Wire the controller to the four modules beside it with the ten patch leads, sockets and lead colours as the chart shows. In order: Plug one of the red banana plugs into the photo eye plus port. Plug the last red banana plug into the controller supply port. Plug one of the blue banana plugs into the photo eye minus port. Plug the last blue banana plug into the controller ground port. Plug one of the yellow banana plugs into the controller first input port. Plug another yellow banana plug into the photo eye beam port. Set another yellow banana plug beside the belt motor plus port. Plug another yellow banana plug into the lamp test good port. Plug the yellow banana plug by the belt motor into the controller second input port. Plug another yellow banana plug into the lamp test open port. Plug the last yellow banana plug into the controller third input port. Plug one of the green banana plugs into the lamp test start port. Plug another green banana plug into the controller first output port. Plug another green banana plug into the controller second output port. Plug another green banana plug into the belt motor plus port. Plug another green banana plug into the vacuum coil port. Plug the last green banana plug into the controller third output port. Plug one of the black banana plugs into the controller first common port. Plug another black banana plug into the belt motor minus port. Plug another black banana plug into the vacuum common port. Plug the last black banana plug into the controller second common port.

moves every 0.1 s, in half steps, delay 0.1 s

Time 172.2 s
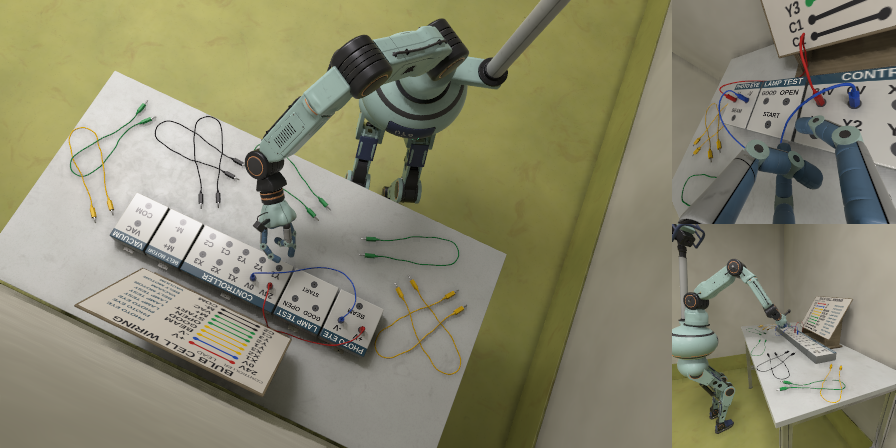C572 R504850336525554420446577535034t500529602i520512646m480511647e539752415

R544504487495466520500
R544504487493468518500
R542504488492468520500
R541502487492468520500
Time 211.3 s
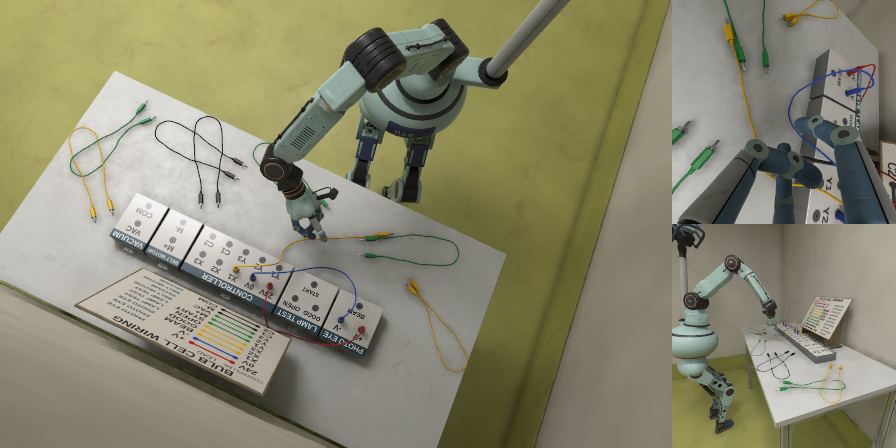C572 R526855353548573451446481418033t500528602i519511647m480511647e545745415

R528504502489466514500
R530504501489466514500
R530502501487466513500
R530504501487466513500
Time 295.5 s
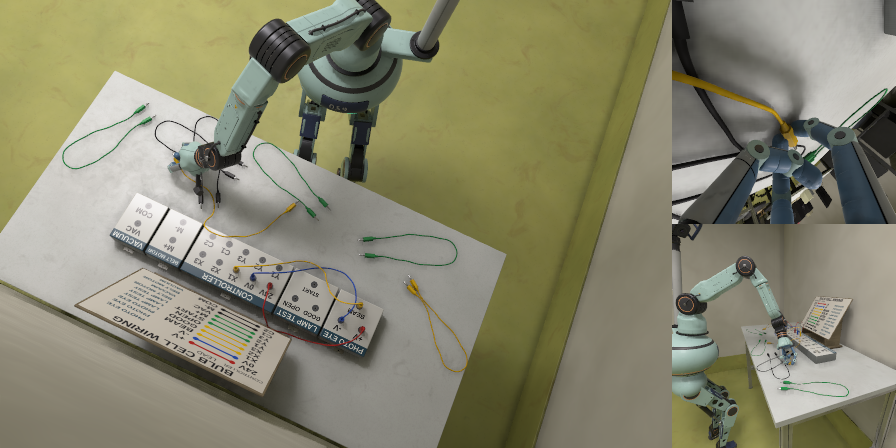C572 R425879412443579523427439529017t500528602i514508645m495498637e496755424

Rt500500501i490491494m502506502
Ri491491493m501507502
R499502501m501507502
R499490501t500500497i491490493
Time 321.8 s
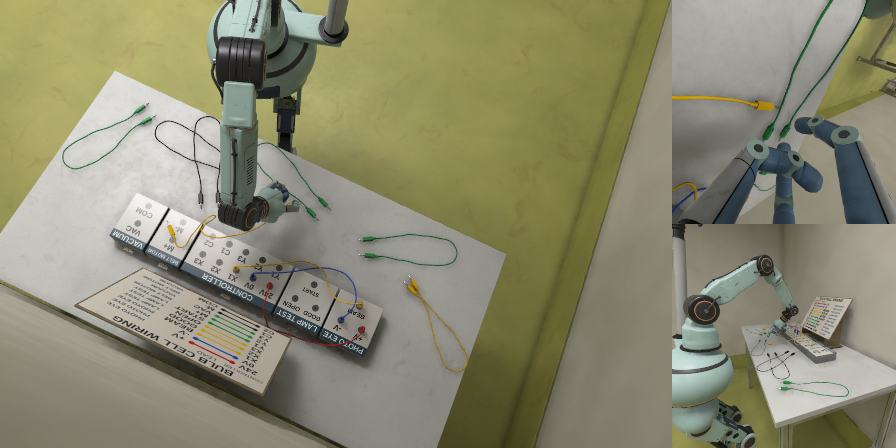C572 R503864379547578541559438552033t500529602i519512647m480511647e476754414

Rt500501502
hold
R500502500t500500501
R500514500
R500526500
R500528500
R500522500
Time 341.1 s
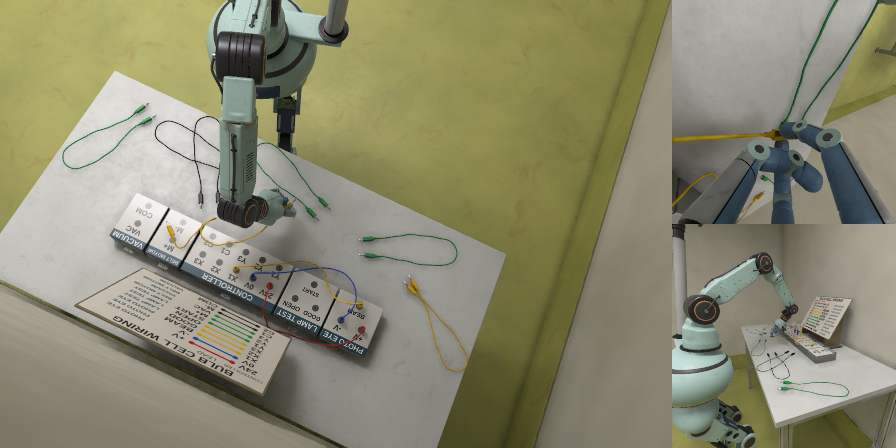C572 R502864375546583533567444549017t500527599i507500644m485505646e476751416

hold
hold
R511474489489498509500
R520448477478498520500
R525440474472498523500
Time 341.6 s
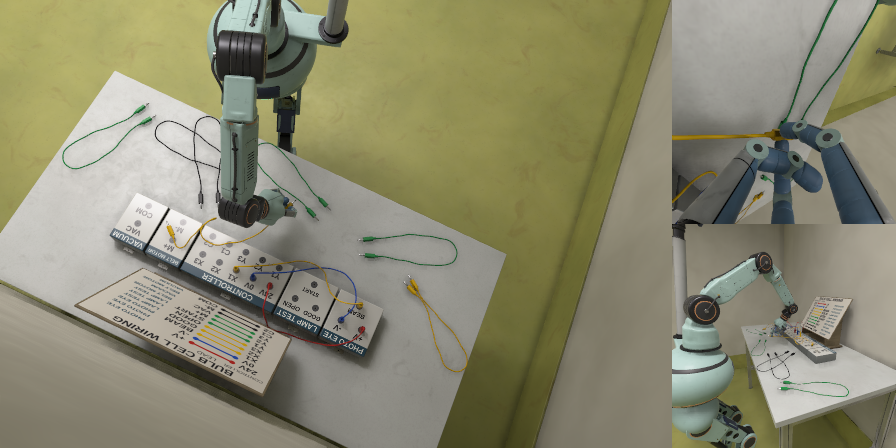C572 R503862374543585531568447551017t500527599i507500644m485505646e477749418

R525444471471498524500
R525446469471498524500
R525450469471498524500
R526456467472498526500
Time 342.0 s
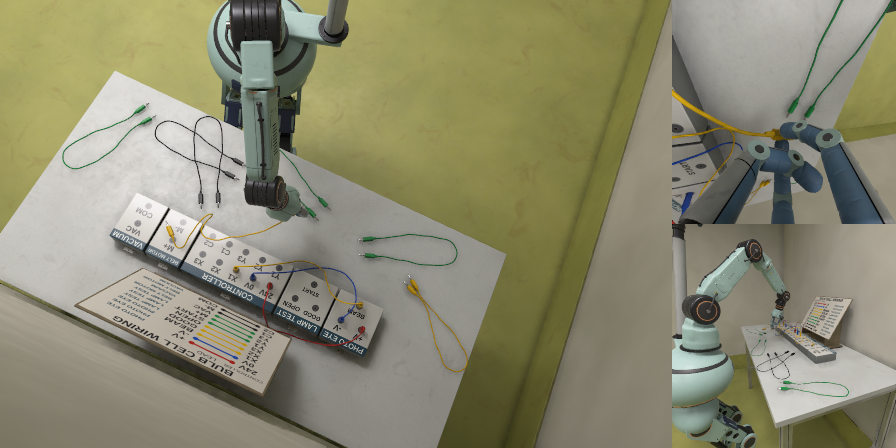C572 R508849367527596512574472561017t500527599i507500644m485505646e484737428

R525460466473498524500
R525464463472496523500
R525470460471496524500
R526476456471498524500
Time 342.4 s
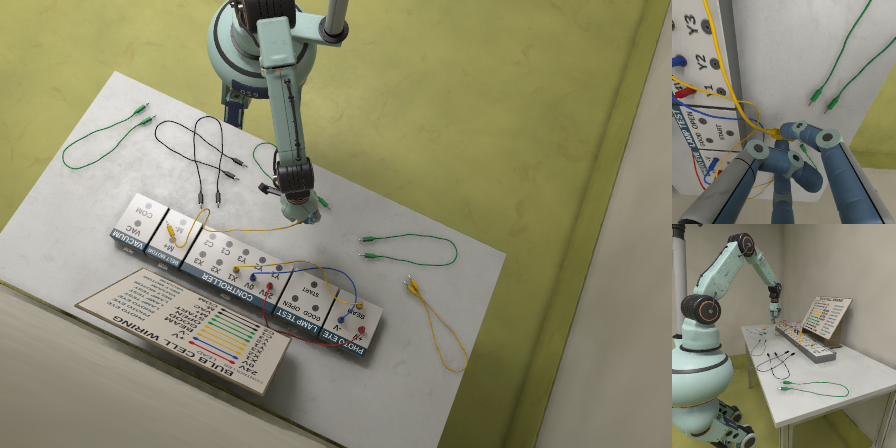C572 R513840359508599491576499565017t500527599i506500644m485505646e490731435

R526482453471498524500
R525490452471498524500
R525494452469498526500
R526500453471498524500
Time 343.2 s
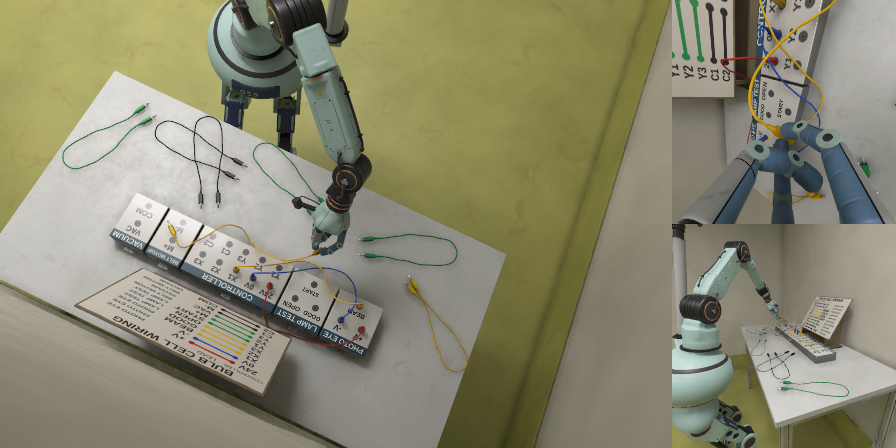C572 R524836337475583450564553555017t500527599i507500644m486505646e505737432

R532534459471498524500
R533540457471498524500
R531544457469498526500
R522548454469498526500
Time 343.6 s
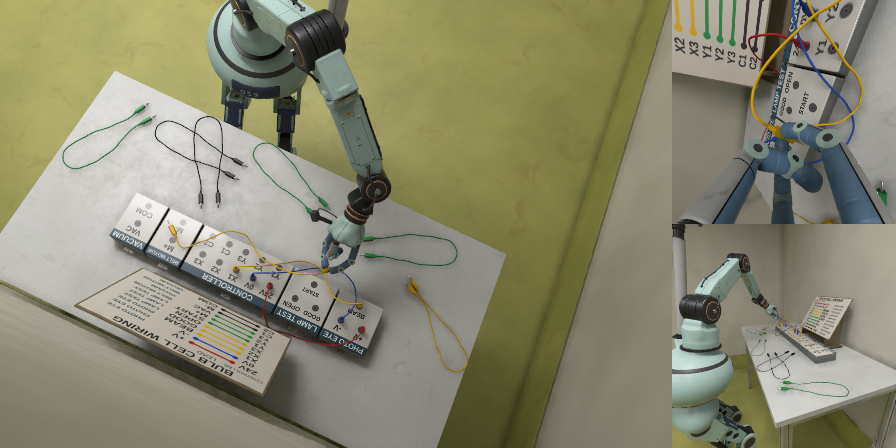C572 R531842327462564434552574543017t500527599i507500644m486505646e515749426

R509546453472498523500
R494540458483498514500
R481532465
R483518480
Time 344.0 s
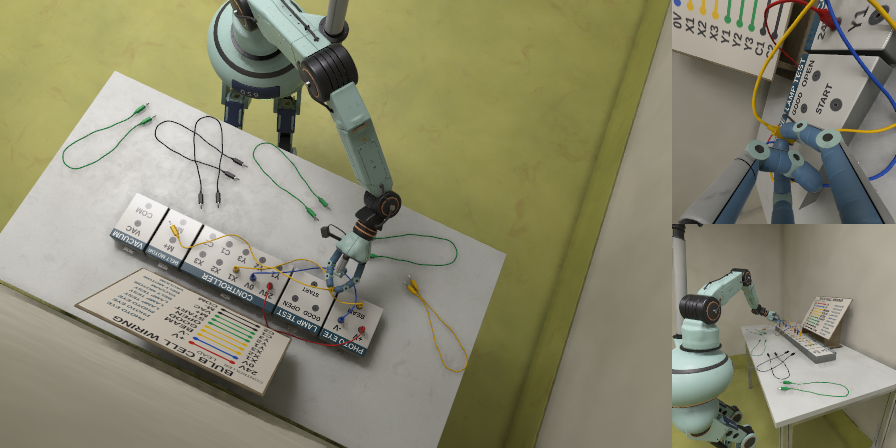C572 R534851317455545423539588529017t500527599i507500644m485505646e523767419

R493508493499500501500
hold
hold
hold
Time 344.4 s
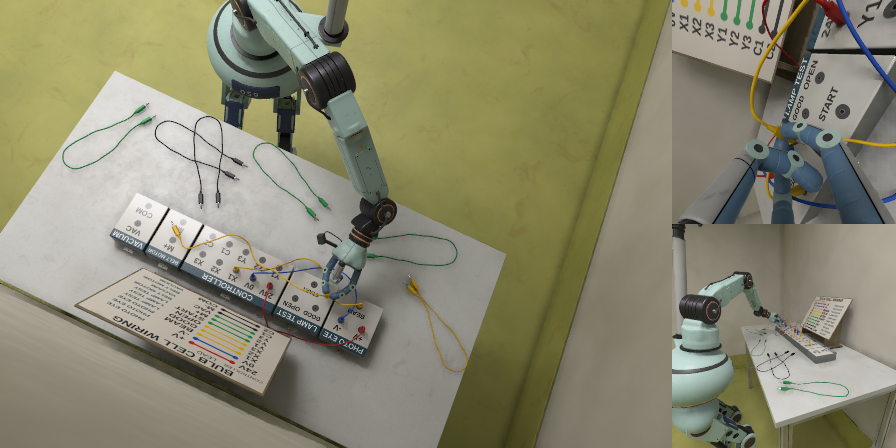C572 R532853314454544423538588528017t500527599i507500644m485505646e522770417

hold
hold
hold
hold
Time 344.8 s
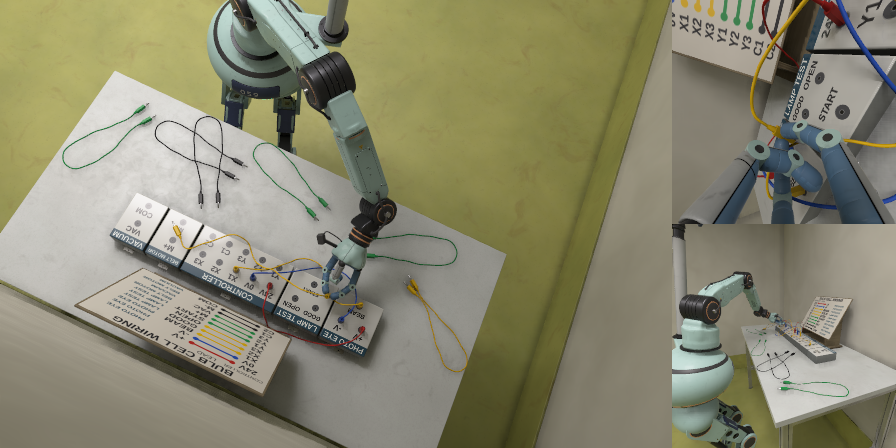C572 R531853314454544423538588528017t500527599i507500644m485505646e522770417

hold
hold
hold
hold
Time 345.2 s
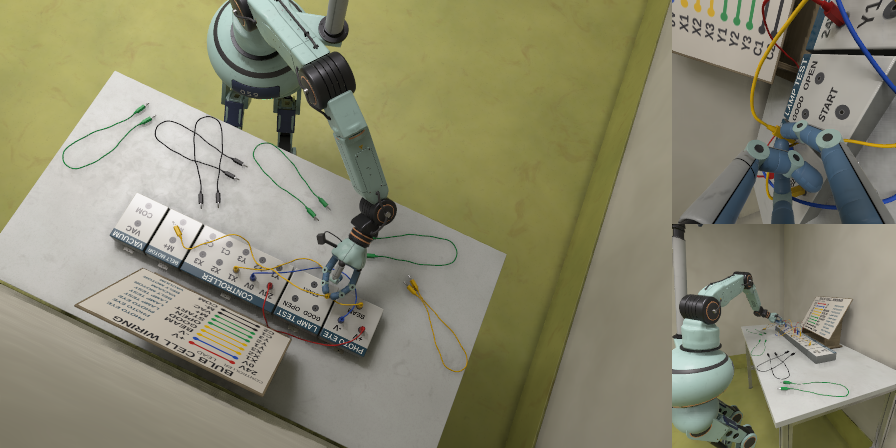C572 R531853314454544423538588528017t500527599i507500644m485505646e522770417

hold
R486502489500496511500
R473506476500492523500
R471512472500490525500
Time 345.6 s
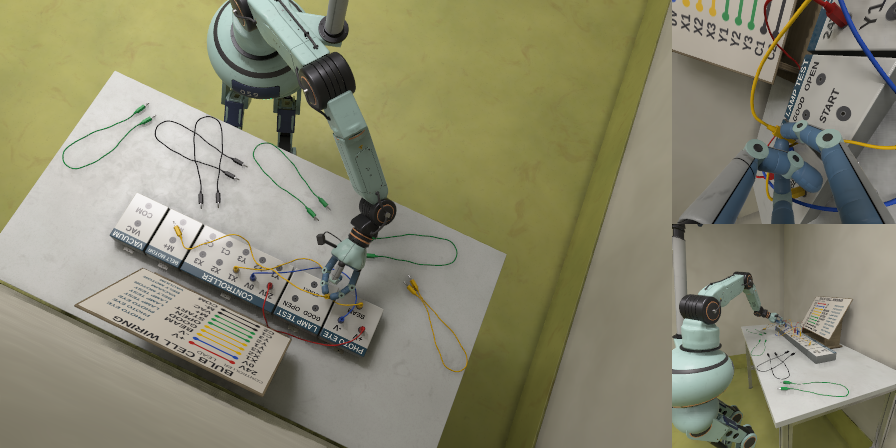C572 R530853313454543422535589528017t500527599i507500644m485505646e522770416

R474512475499490524500
R479514482499492521500
R484514487500494517500
R493510493500496508500
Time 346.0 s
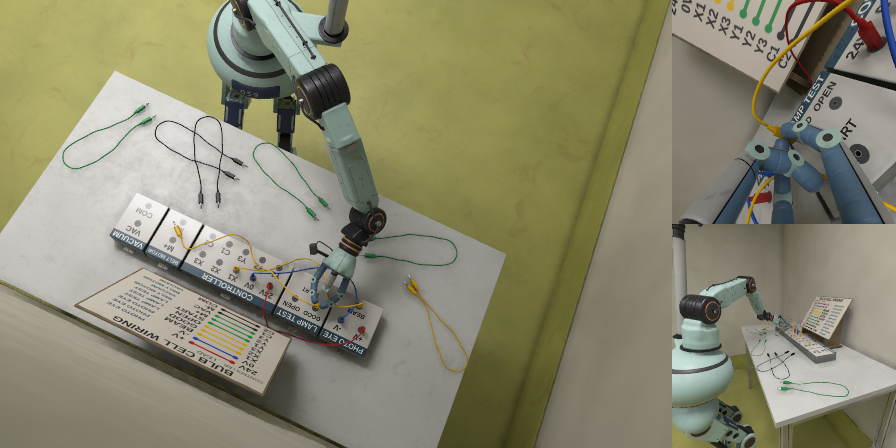C572 R524855308452534419516594530017t500527599i507500644m485505646e520776413

hold
R500500500499500501500
hold
hold
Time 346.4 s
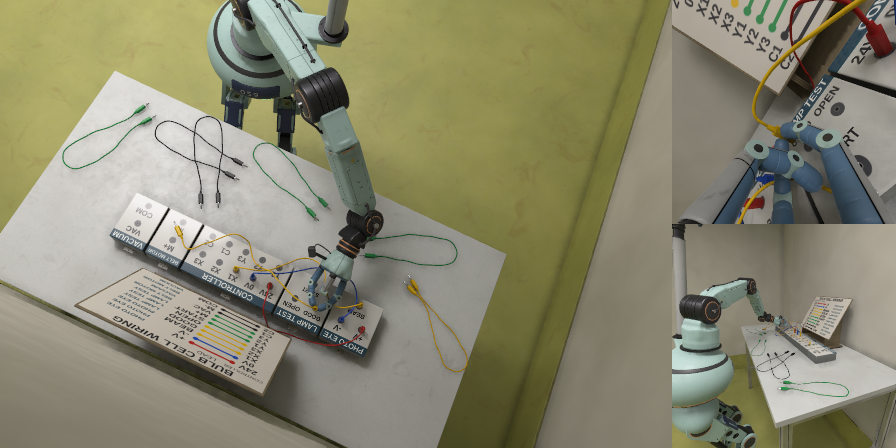C572 R523857307452532418511595530017t500527599i507500644m485505646e520778413

R500508500
R501514499
R501516499
R500514500
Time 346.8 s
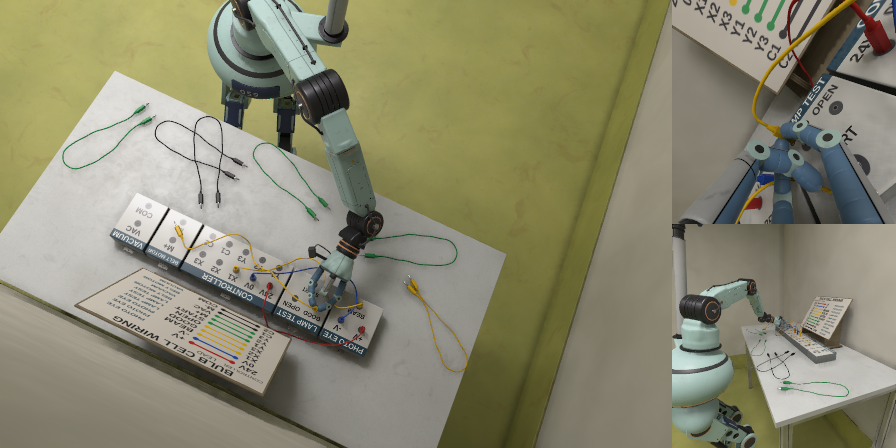C572 R524858307452532418511595530017t500527599i507500644m485505646e520780412

R501508501
R503506506
R504510507
R504512507
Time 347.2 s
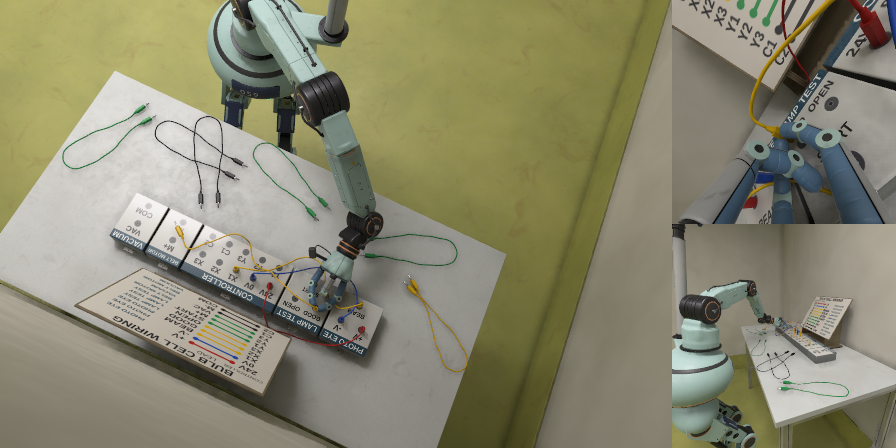C572 R524860307452531418511595530017t500527599i506499644m485504646e521781412

hold
R501506501
hold
hold
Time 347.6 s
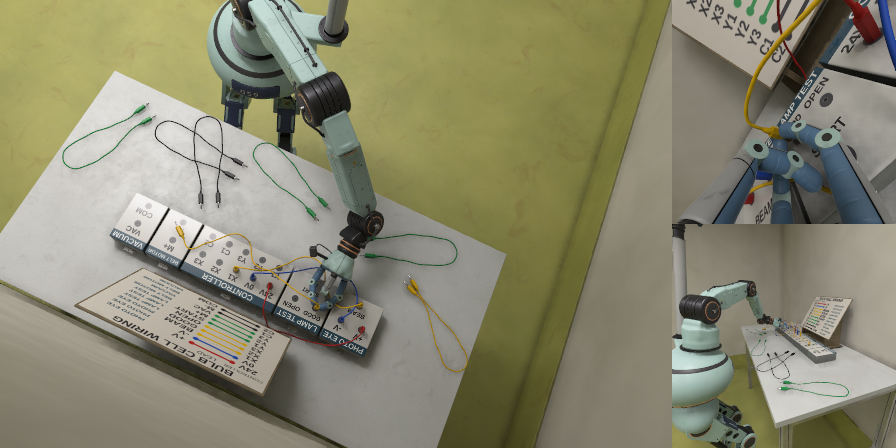C572 R525861308452531418511595530017t500527599i506499643m485503646e521782412

hold
hold
R499504501498502493500
R496506501494506486500
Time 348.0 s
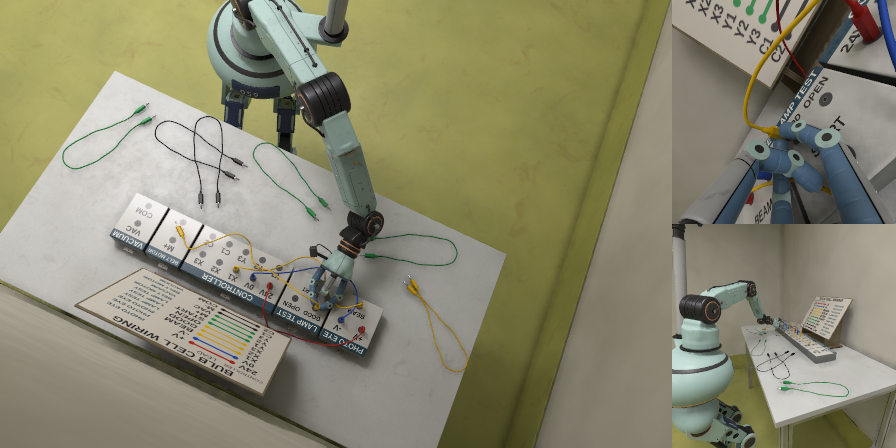C572 R525862308452532418512595529017t500527599i506498643m485503646e521782412

R496510501
R499514501
R500512500501500499500
Rt500501502
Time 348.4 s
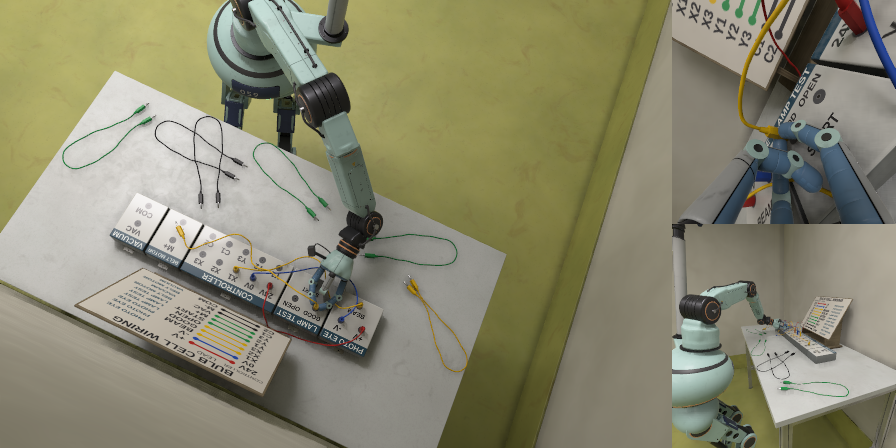C572 R524863308452532418518595527016t500527599i506498643m485503646e521782412

Rt500501502
Rt500501500
Rt500500496i509505502m496502500
Rt500498498i506504500m493504500
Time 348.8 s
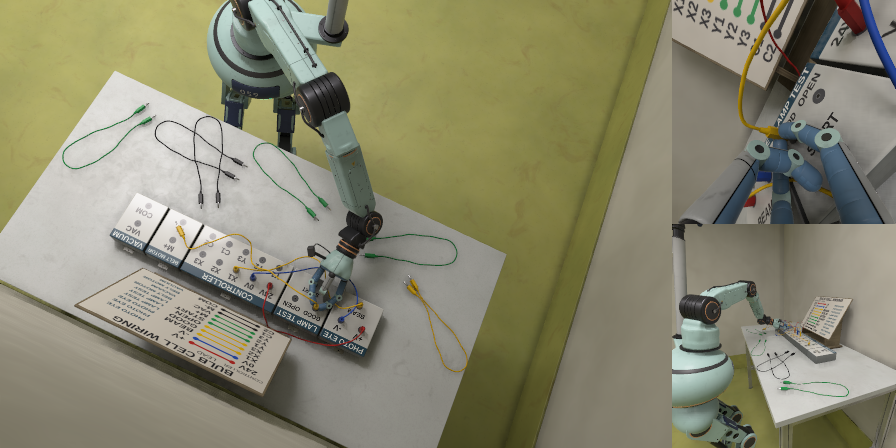C572 R524863308452533419519594527017t500527600i506498643m485503646e521782412

Rt500497499i506504499m493504499
Rt500497499i508504501m496502500
Rt500500499i508505503m500502501
Rt500502500i504505503m502503502
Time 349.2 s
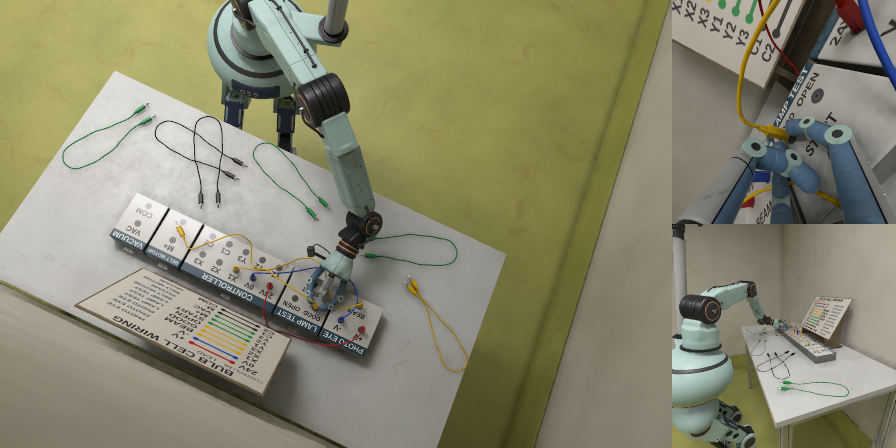C572 R524864308452533419519594527024t500524597i515504644m480504645e521782412

Rt500503502i502506503m503504502
Rt500503503i501509504
Rt500502503i500512503
Rt500502504i499513502
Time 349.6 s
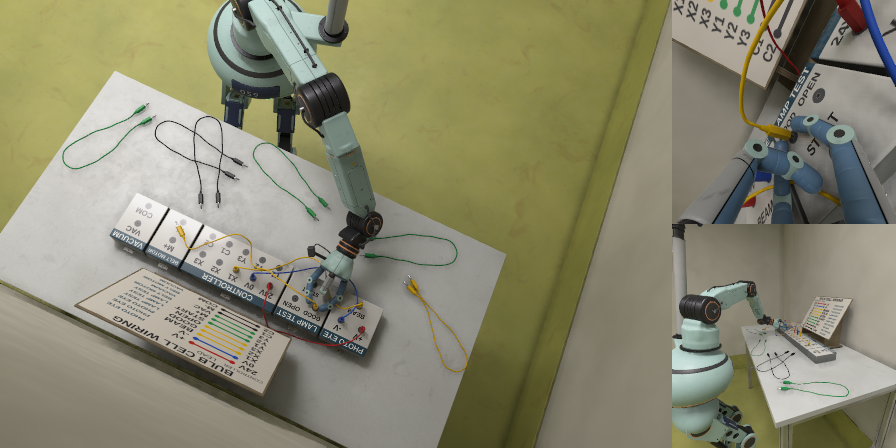C572 R524863308452533419519594527028t500527598i518507647m482507647e521782412

Rt500502505i498512500
Rt500501507i497511499
Rt500500509i497509498
R500508500t500498510i498506497
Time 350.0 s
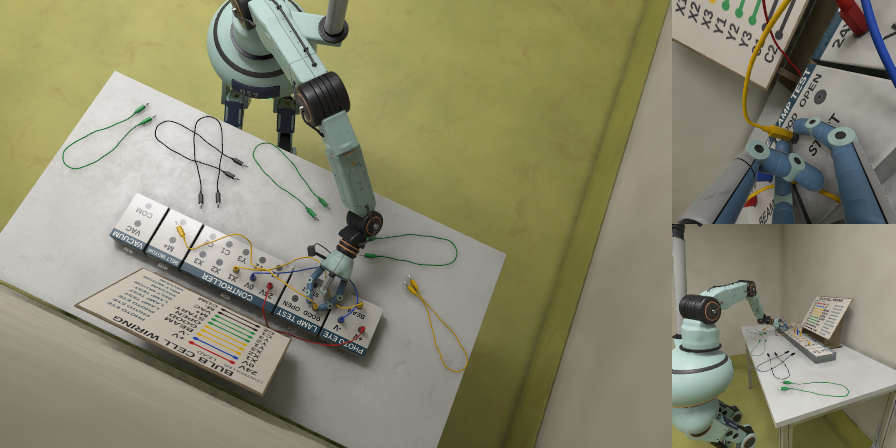C572 R524862308452533419518594527029t500530601i516511647m483508647e521782412

R499496496507500496500
R497480489515500493500
R494466486517500491500t500500494i503494503
R496464490517500491500i503493502
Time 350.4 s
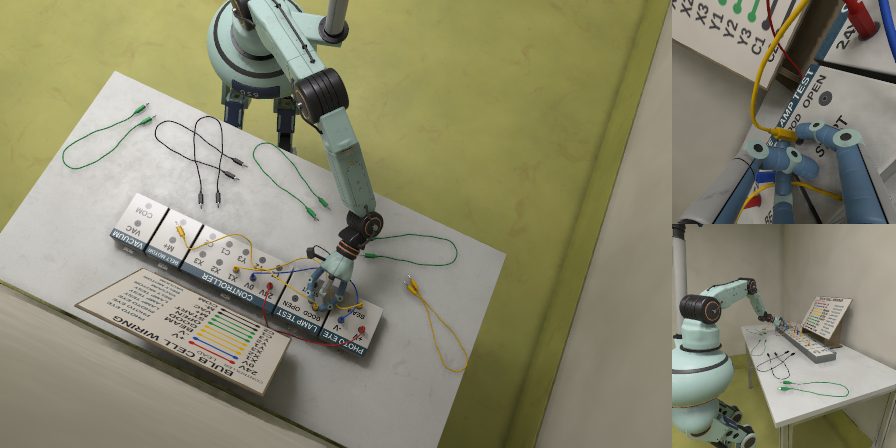C572 R524860307454541422522591535029t500528610i515515644m483508647e520778413

R500476494m500501500
Ri499500500
R501500499
hold
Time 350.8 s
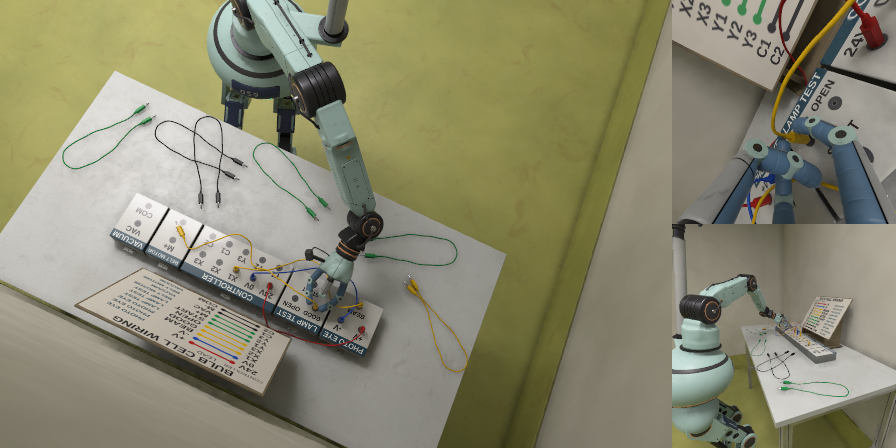C572 R524856306455547424524588540028t500528603i517509646m483509647e518773413

Ri494497500m507497500
Ri493496500m508496499
Ri492496499m509495498
Ri491495498m510494497
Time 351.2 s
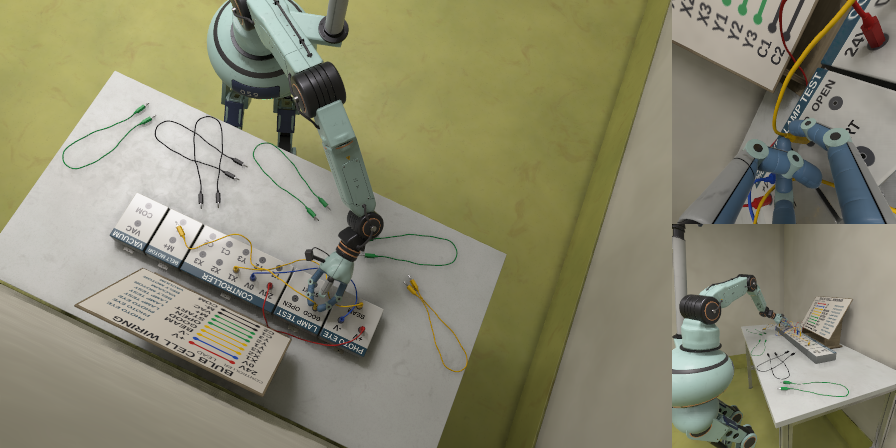C572 R524856306455547424524588540021t500528603i512507647m488507647e518773413

Ri490495497m510495496
Ri490495496m511496496
Ri489496495m514497493
Rm516498492
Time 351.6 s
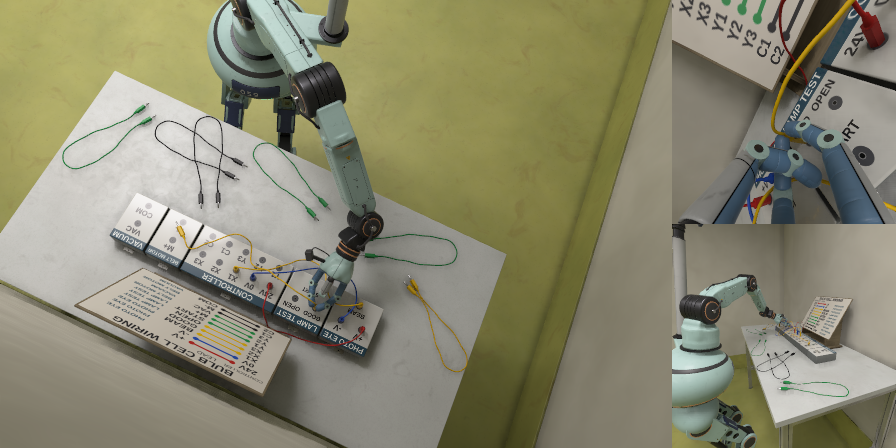C572 R524856306455547424524588540015t500528603i509504647m492503647e518773413

Rm517499491
Rt500500499m517500491
hold
hold
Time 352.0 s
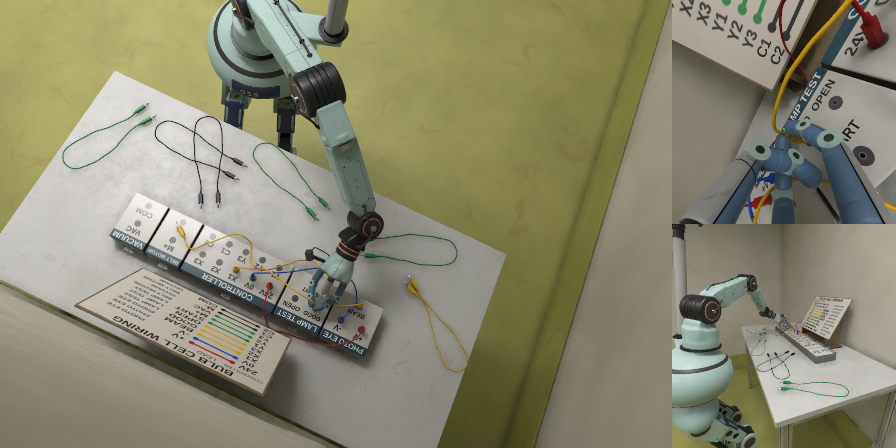C572 R524856306455547424524588540015t500528602i510504647m493503646e518773413

R500510500
R501522501
R501528501t500500498m503500498
R501532501503500500500t500500499m504505499
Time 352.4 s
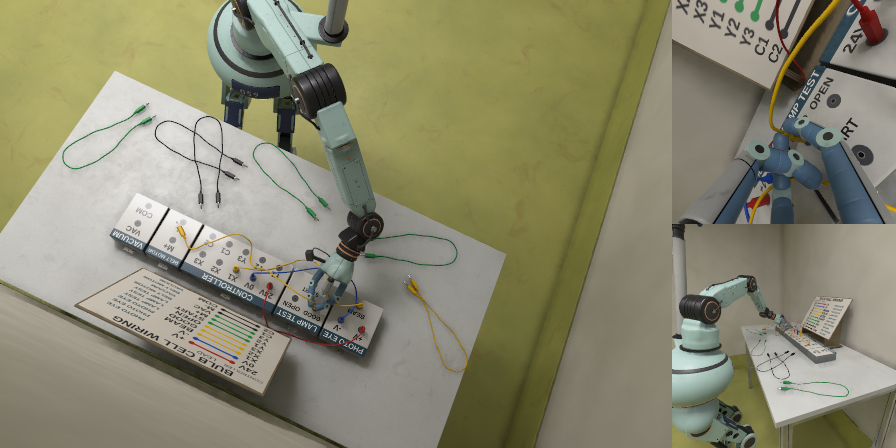C572 R524858306455547424524589540014t500528602i511500647m494498644e518775413

R500534503m506509500
R500532503t500500501m507509501
R500526503t500500502m507509502
R500524503t500500501m507509502
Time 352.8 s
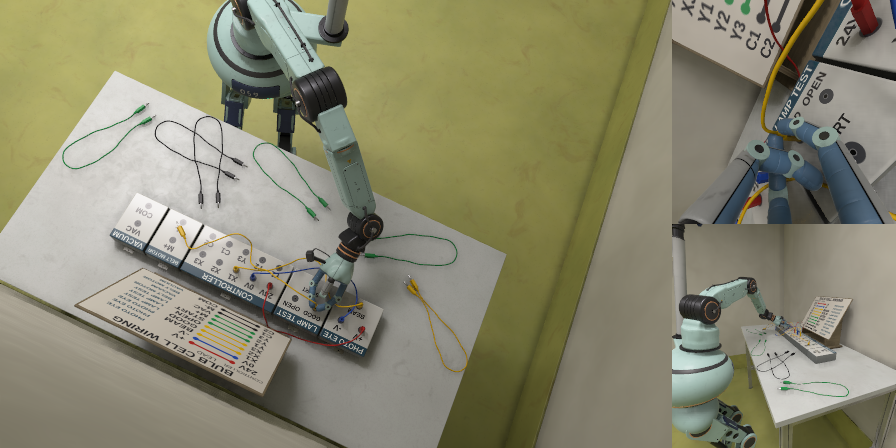C572 R524861307455547424524589540018t500528602i509493644m491492643e519778412

hold
hold
hold
R497492497
R496470496
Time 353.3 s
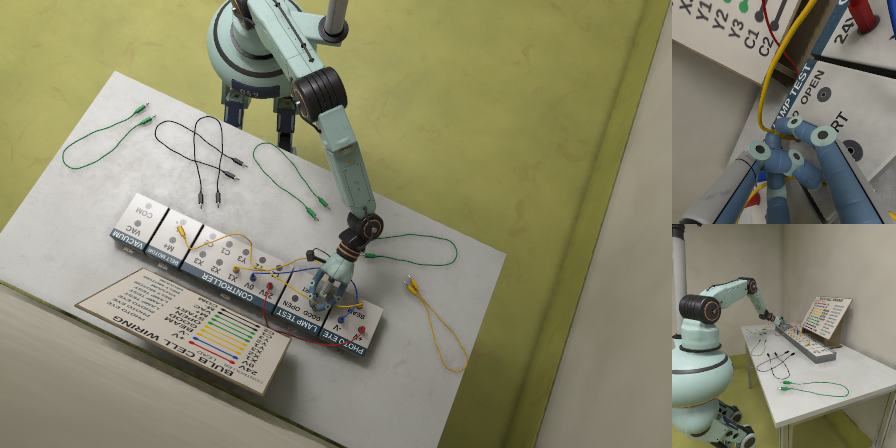C572 R525861307455546424524589540020t500528602i509492644m492490643e519778412

R497472497
Rm508506497
Rm509505496
Rm510503496
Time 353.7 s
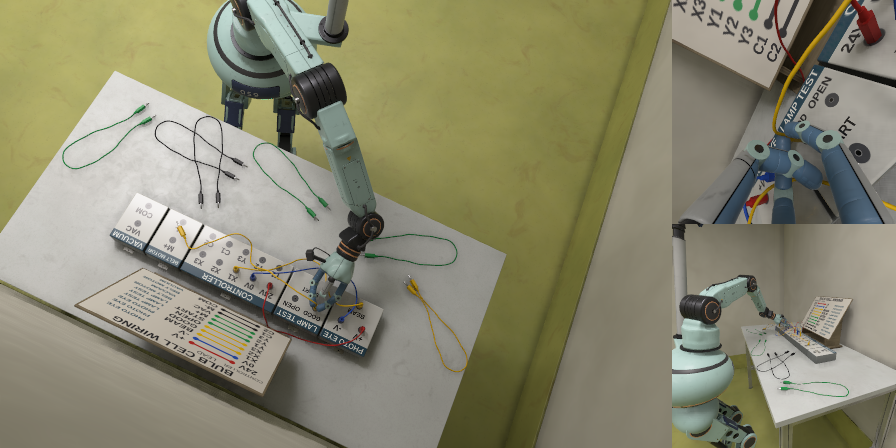C572 R524857306455548424524588541016t500528602i508504647m490505648e518774413

Rm510501496
Rt500499497m510500495
R501498501
hold
hold
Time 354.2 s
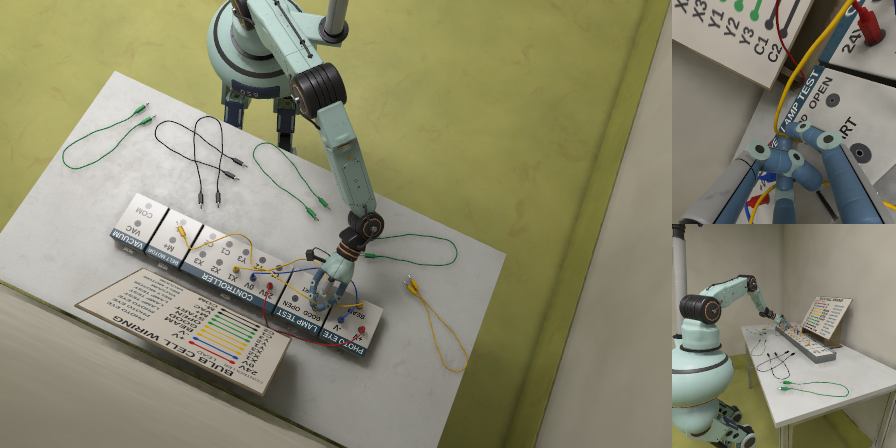C572 R524857306455548424525588541017t500527600i508505647m490507648e518774413

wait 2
Rt500501502i506504500m493504500
Rm494504500
Rt500501502i506503499m494503499
Ri507503499m492504500
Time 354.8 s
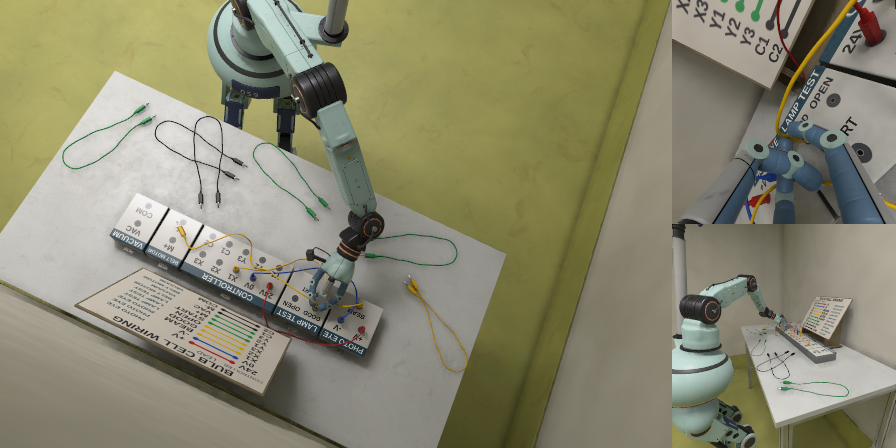C572 R524857306455547424524588541023t500528601i511508647m487509647e518774413

Rt500499498i507503500m495502500
Rm497501500
Rm499499500
hold
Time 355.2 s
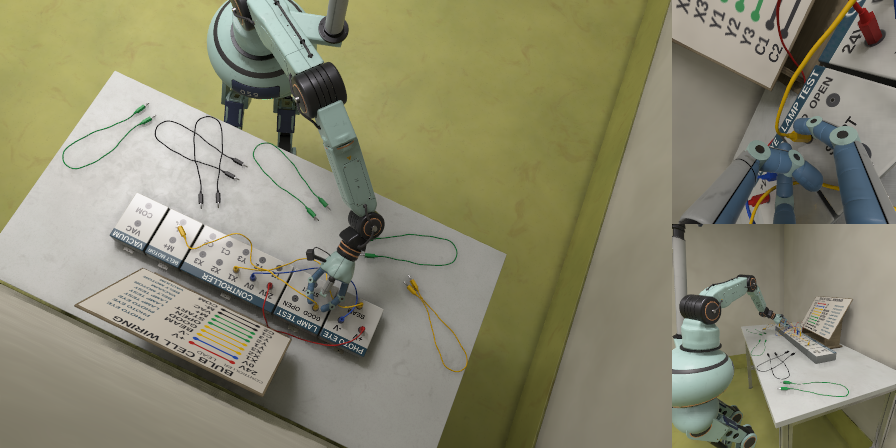C572 R524857307455548424524588541032t500528600i519511646m481512647e518774413

hold
Rt500500501
Rt500501501
Rt500501502
R503498503500498500500t500501502
R514484525503496500500
R526470548506494500500t500500501
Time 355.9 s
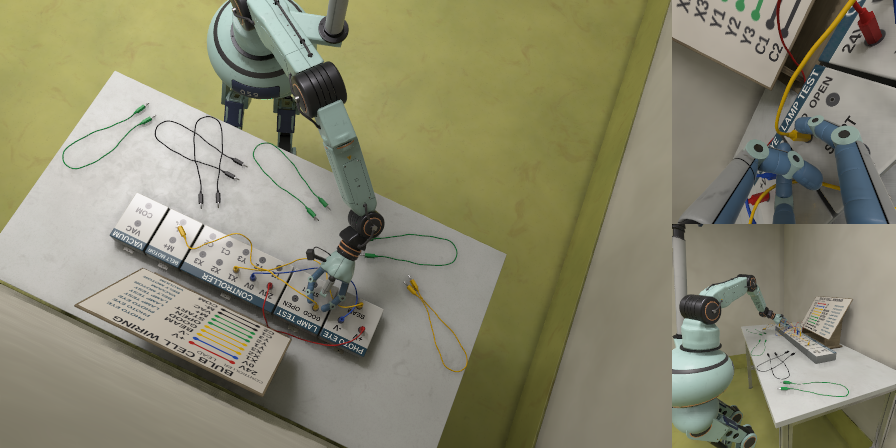C572 R525856307456548424524588541033t500528602i520511647m480511647e518773413

R530464555503500494500
R529466551497508486500
R515470539493518479500
R499474530490524476500
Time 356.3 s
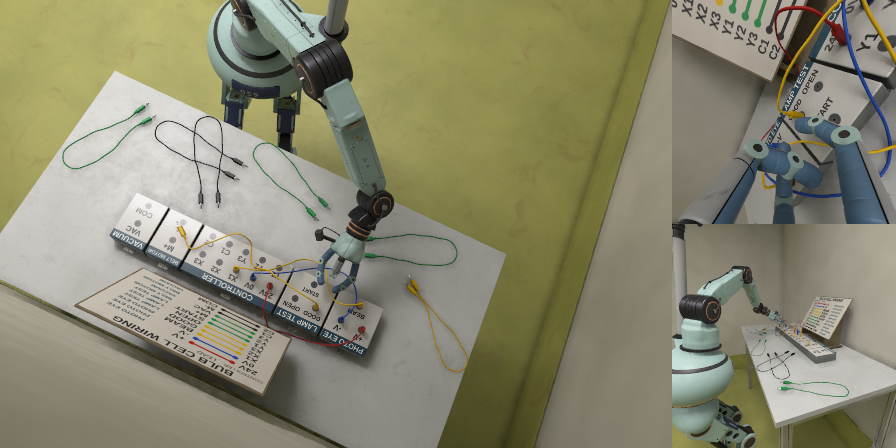C572 R531849319458550425531586540033t500528602i520511647m480511647e520762419

R485478521488528478500
R478482517488530478500
R473480513487530476500
R473482510488528478500
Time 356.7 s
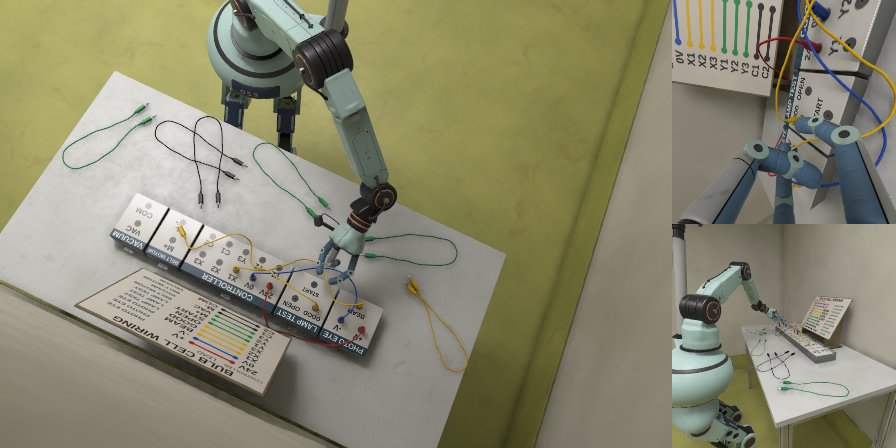C572 R527844324452552429553581524033t500528602i520511647m480511647e519757422

R472486509487528479500
R470486507486530480500
R470488507486530480500
R472490509486530480500
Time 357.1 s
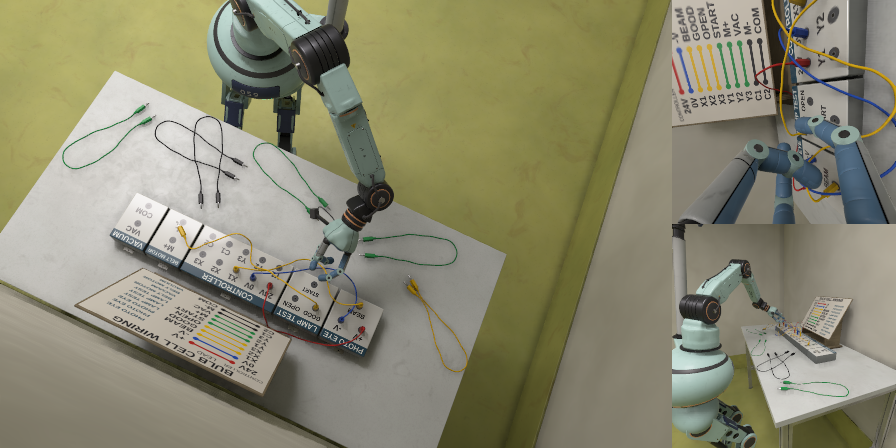C572 R521841326446553435569572502033t500528602i520511647m480511647e517754423

R472492509486530480500
R472492509486530480500
R472494509484530482500
R470494507484530482500
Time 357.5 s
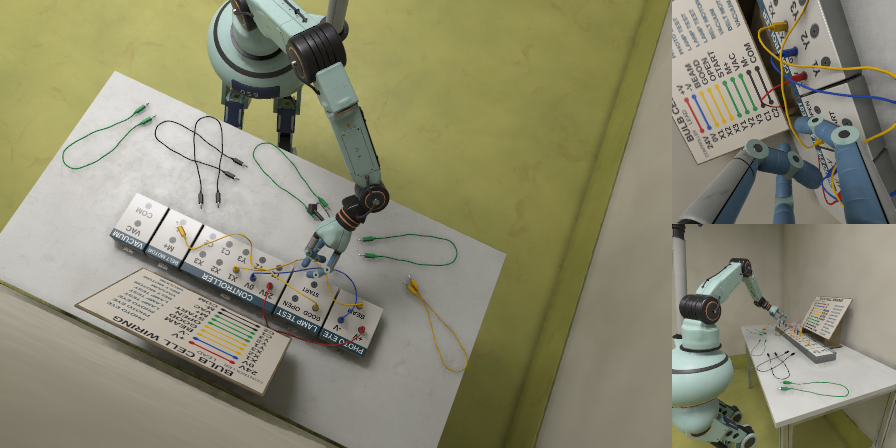C572 R515839328440555442577560478033t500528602i520511647m480511647e515753423

R472496506484530482500
R473496507483532483500
R473496507484532485500
R473496507484530485500
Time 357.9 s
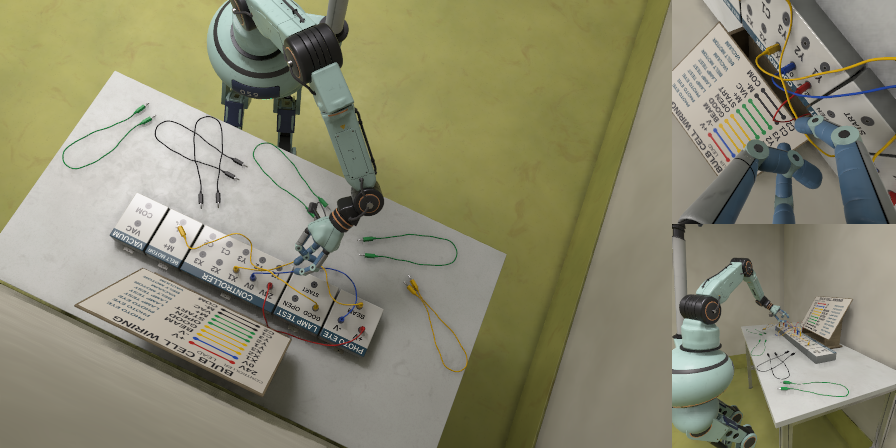C572 R508838330435557450576545453033t500528602i520511647m480511647e513753422

R473498507484530485500
R472498509483532486500
R473498507483532486500
R473498507483532486500
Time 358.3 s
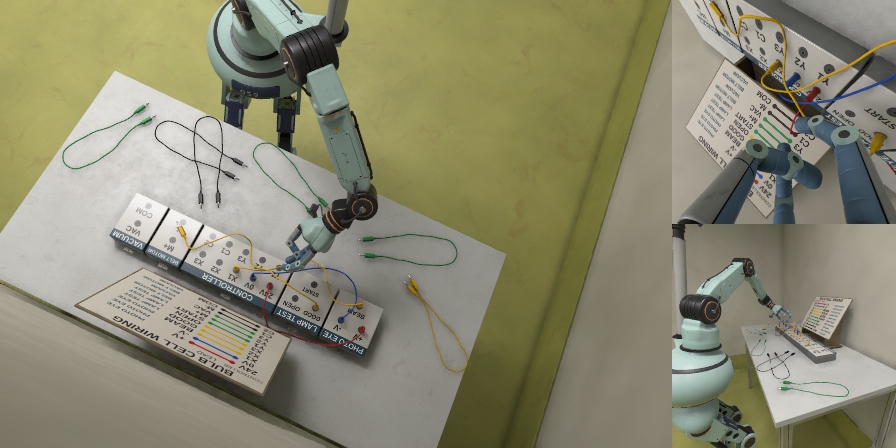C572 R502838332431559458566529431033t500528602i520511647m480511647e511753421

R473498507481530487500
R475498506481530487500
R475498506481532487500
R473500507481532487500
